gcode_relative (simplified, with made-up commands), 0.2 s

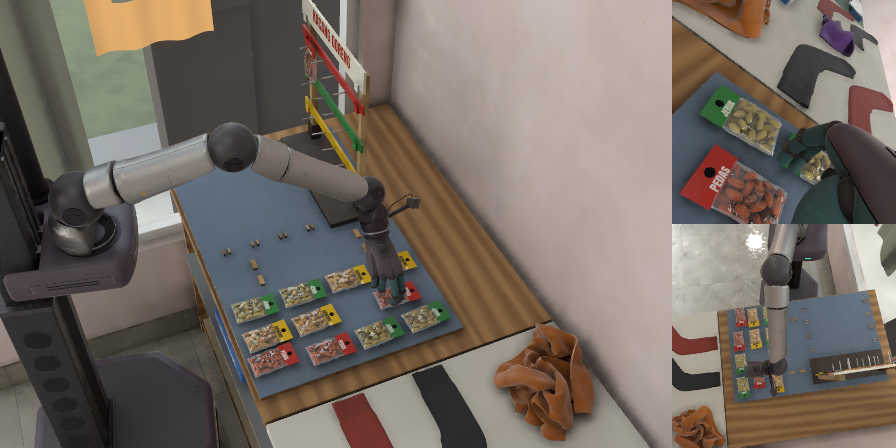R 716 -119 64, 0 0 -100, 17 -99 0, 64, tips 15 7 124, 24 86 125, 6 86 126, -10 40 66, -22 39 59. Base. Camera 360 -1272 1501, 14 69 -72, 98 -18 1

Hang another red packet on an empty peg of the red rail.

G91 G1 X0.8 Y0.1 Z-16.4 A0.0 B0.0 C0.0 S55.7
M100 (thumb) 0.1 1.7 0.0
M100 (index) 0.0 -2.5 0.0
M100 (middle) 0.0 -2.4 0.0
